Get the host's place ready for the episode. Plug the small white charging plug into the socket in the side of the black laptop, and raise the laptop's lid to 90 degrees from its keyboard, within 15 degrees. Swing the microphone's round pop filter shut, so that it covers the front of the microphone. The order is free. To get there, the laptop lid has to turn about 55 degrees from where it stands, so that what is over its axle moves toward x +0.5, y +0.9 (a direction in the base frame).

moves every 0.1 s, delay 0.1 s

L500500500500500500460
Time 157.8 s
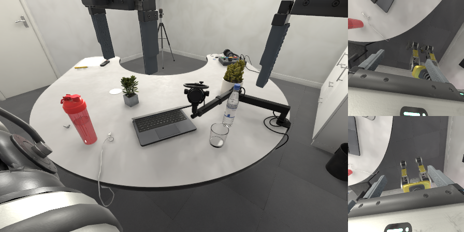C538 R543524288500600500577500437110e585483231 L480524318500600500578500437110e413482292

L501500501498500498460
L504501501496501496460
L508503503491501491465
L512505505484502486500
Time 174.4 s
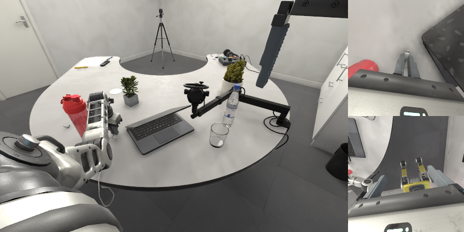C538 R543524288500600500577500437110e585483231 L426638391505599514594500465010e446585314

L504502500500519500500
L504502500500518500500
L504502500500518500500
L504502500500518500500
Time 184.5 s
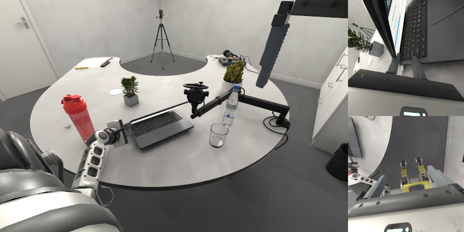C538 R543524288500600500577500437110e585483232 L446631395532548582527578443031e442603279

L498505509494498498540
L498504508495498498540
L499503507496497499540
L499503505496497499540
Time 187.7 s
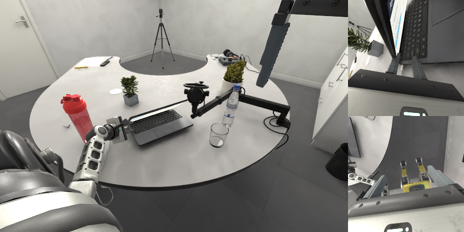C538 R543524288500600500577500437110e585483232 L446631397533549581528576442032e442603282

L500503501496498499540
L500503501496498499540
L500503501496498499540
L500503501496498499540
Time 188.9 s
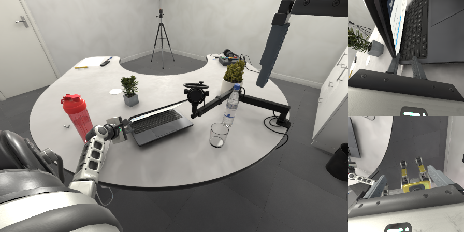C538 R543524288500600500577500437110e585483232 L446631397533549581528576442032e442603282

L500503501496498499540
L500503501496498499540
L500503501496498499540
L500503501496498499540
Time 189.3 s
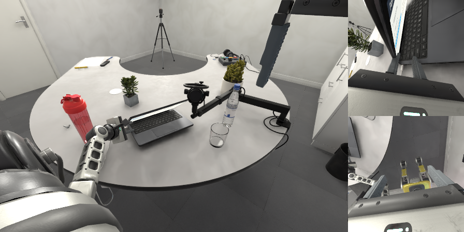C538 R543524288500600500577500437110e585483232 L446631397533549581528576442032e442603282

L500503501496498499540
L500503501496498499540
L500503501496498499540
L500503501496498499540
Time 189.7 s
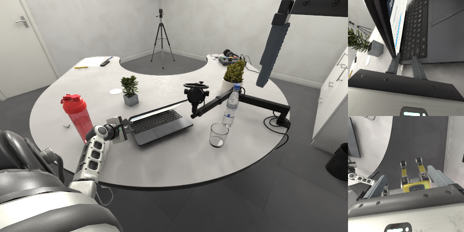C538 R543524288500600500577500437110e585483232 L446631397533549581528576442032e442603282

L500503501496498499540
L500503501496498499540
L500503501496498499540
L500503501496498499540
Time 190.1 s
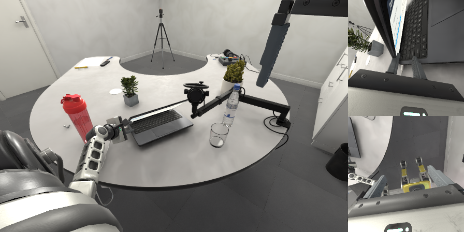C538 R543524288500600500577500437110e585483232 L446631397533549581528576442032e442603282

L500503501496498499540
L500503501496498499540
L500503501496498499540
L500503501496498499540
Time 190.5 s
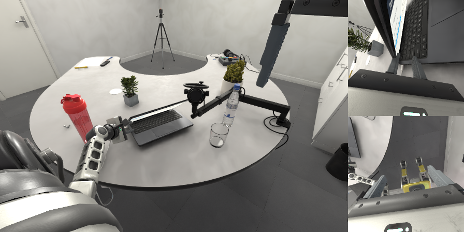C538 R543524288500600500577500437110e585483232 L446631397533549581528576442032e442603282

L500503501496498499540
L500503501496498499540
L500503501496498499540
L500503501496498499540
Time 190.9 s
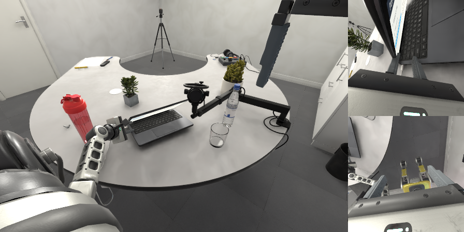C538 R543524288500600500577500437110e585483232 L446631397532549581528576442032e442603282

L500503501496498499540
L500503501496498499540
L500503501496498499540
L500503501496498499540
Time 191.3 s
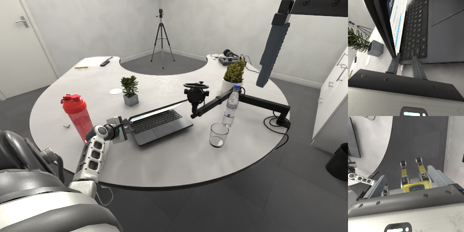C538 R543524288500600500577500437110e585483232 L446631397532549581528576442032e442603282

L500503501496498499540
L500503501496498499540
L500503501496498499540
L500503501496498499540
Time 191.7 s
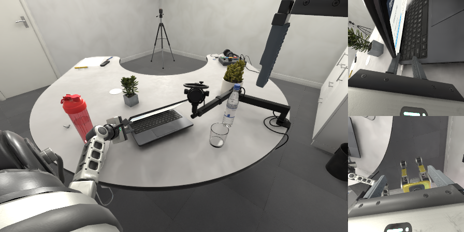C538 R543524288500600500577500437110e585483232 L446631397532549581528576442032e442603282

L500503501496498499540
L500503501496498499540
L500503501496498499540
L500503501496498499540
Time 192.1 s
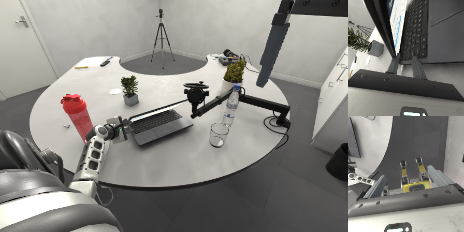C538 R543524288500600500577500437110e585483232 L446631397532549581528576442032e442603282

L500503501496498499540
L500503501496498499540
L500503501496498499540
L500503501496498499540
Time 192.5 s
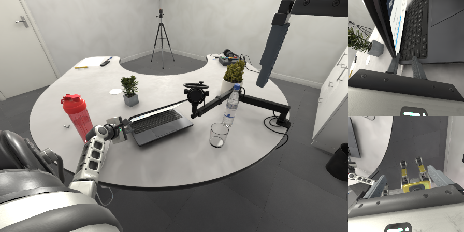C538 R543524288500600500577500437110e585483232 L446631397532549581528576442032e442603282

L500503501496498499540
L500503501496498499540
L500503501496498499540
L500503501496498499540
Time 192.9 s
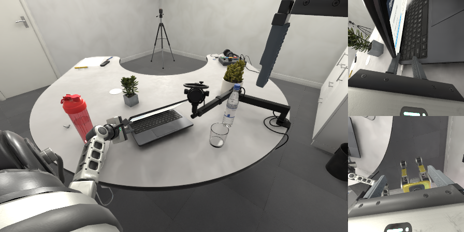C538 R543524288500600500577500437110e585483232 L446631397532549581528576442032e442603282

L500503501496498499540
L500503501496498499540
L500503501496498499540
L500503501496498499540
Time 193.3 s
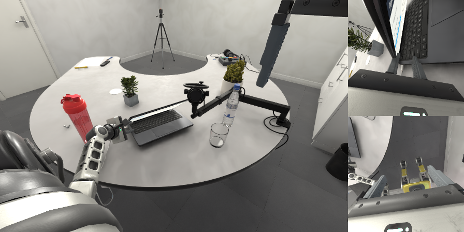C538 R543524288500600500577500437110e585483232 L446631397532549581528576442032e442603282

L500503501496498499540
L500503501496498499540
L500503501496498499540
L500503501496499499540
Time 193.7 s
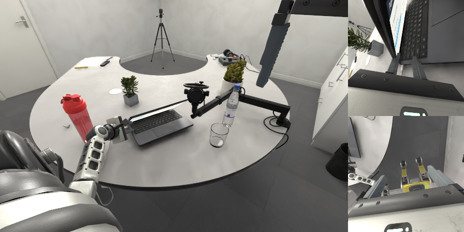C538 R543524288500600500577500437110e585483232 L446631397532549581528576442032e442603282

L500503501496499499540
L500503501496498499540
L500503501496498499540
L500503501496498499540
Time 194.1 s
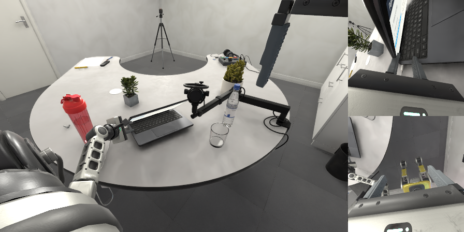C538 R543524288500600500577500437110e585483232 L446631397532549581528576442032e442603282

L500503501496498499540
L500503501496498499540
L500503501496498499540
L500503501496498499540
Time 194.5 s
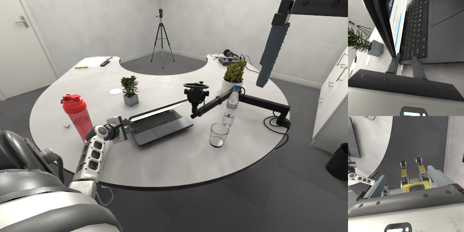C538 R543524288500600500577500437110e585483232 L446631397532549581528576442032e442603282

L500503501496498499540
L500503501496498499540
L500503501496498499540
L500503501496499499540
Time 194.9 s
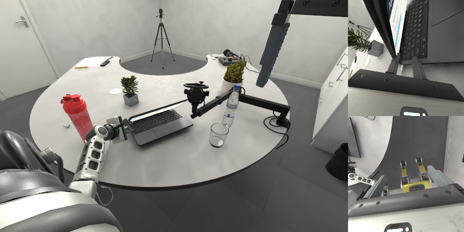C538 R543524288500600500577500437110e585483232 L446631397532549581528576442032e442603282

L500503501496499499540
L500503501496498499540
L500503501496498499540
L500503501496498499540
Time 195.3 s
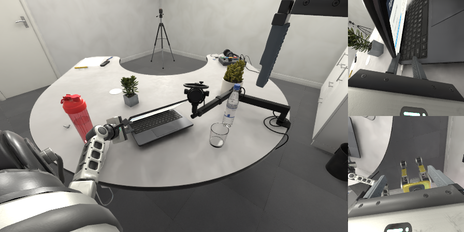C538 R543524288500600500577500437110e585483232 L446631397532549581528576442032e442603282

L500503501496498499540
L500503501496498499540
L500503501496498499540
L500503501497499499540
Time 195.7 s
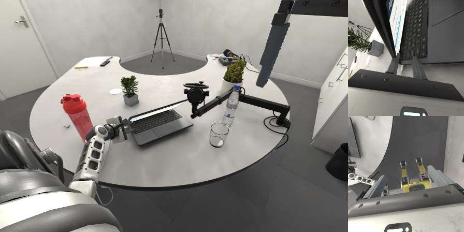C538 R543524288500600500577500437110e585483232 L446631397532549581528576442032e442603282

L501503499500499501540
L502503498503500502518
L502504498505500503500
L502504498504500503510
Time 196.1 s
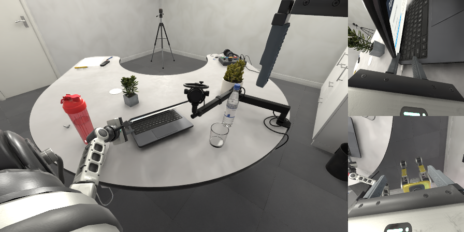C538 R543524288500600500577500437110e585483231 L446632396530544584525582448032e443603279

L502503498503500502500
L501503498502500502497
L501503499502500502500
L501503500502500501492
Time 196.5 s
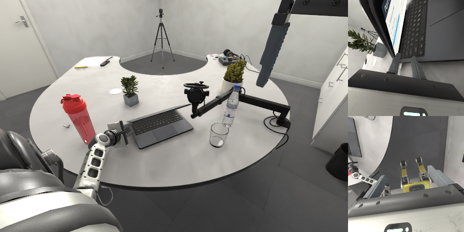C538 R543524288500600500577500437110e585483232 L447633395529541587522585453029e443604277

hold
L500500499499500500505
L503498497499500501500
L506499493500501502508e507502493
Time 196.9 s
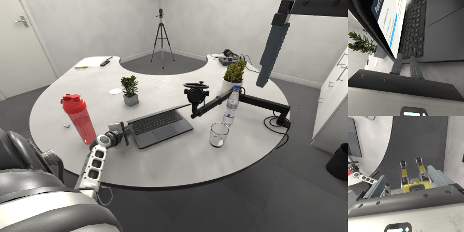C538 R543524288500600500577500437110e585483231 L447633395529541587521586453026e443604276

L510497489502502503500e508503488
L514498485502502504509e507504484
L515496484502502504500
L516497483501503504505
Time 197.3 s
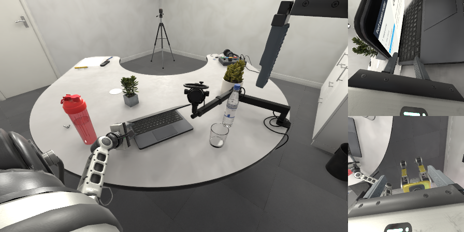C538 R543524288500600500577500437110e585483231 L452632389529539587515588455043e446606270

L513496487501503503500
L509498491501502502500
L504498495
L501499498500500501500
